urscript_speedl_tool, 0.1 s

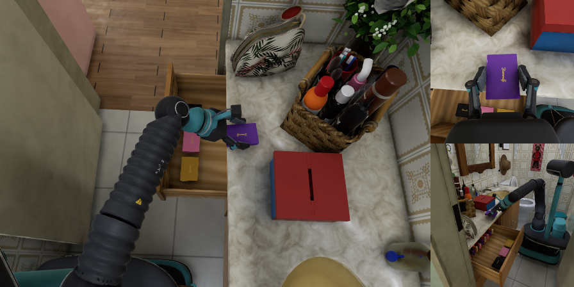R 105 760 325, 76 64 7, 10 0 -100, 62. Camera 1062, 4 93 36, 100 -4 0

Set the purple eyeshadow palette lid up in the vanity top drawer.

speedl(in_tool([-0.034, -0.040, -0.069, 0.14, 0.01, -0.12]), a=5)
rq_move(120)
